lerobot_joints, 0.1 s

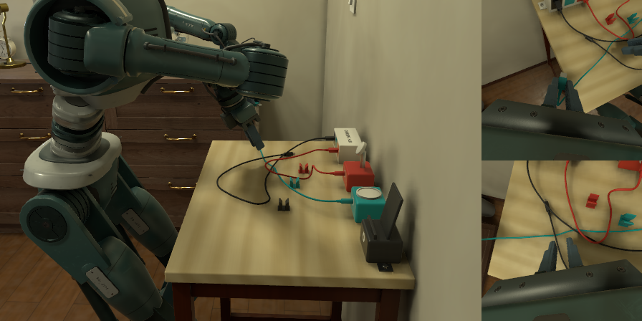R joints 79 -3 -105 108 -132 81 93, 339 122 62, 41 18 -89, 42 -91 1, 20. L joints 95 108 -112 134 -97 48 -12, 326 345 110, 41 -31 -86, -60 -80 0, 15. Torso joints 373. Base. Camera 359 -1059 496, -5 92 -38, 100 4 -2
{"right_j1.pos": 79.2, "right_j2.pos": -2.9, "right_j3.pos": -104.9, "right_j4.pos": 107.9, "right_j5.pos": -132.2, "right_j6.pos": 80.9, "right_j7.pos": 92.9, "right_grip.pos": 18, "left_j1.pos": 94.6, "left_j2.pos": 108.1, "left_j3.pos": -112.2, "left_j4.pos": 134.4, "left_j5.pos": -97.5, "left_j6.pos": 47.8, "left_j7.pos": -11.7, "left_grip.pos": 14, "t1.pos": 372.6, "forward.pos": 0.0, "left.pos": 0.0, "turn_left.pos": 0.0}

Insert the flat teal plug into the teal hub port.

{"right_j1.pos": 77.9, "right_j2.pos": -4.9, "right_j3.pos": -105.7, "right_j4.pos": 105.4, "right_j5.pos": -133.3, "right_j6.pos": 80.3, "right_j7.pos": 93.1, "right_grip.pos": 18, "left_j1.pos": 94.6, "left_j2.pos": 108.1, "left_j3.pos": -112.2, "left_j4.pos": 134.4, "left_j5.pos": -97.4, "left_j6.pos": 47.8, "left_j7.pos": -11.7, "left_grip.pos": 0, "t1.pos": 372.7, "forward.pos": 0.0, "left.pos": 0.0, "turn_left.pos": 0.0}
